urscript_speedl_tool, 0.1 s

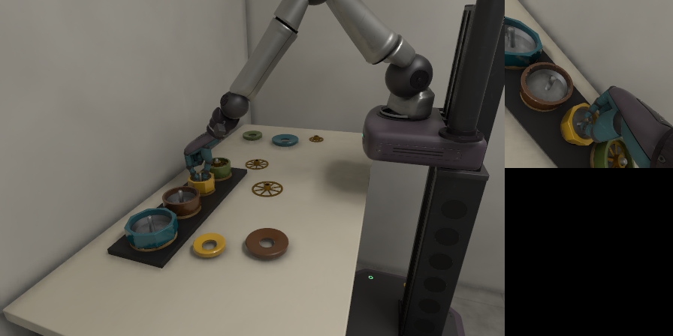R -174 424 867, -1 100 0, -100 -1 7, 2, tips 15 35 125, 16 58 125, 6 45 63, -10 42 56, -22 42 51. Base. Camera 490, -2 42 91, 100 5 0

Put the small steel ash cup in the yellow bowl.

speedl(in_tool([0.000, 0.000, 0.000, 0.00, 0.00, 0.00]), a=5)
rq_move(235)
set_thumb([-0.001, -0.028, -0.001])
set_index([-0.006, 0.026, -0.003])
set_middle([0.000, 0.000, 0.011])
set_ring([0.000, 0.000, 0.000])
set_little([0.000, 0.000, 0.000])
set_base([0.000, 0.000, 0.00])
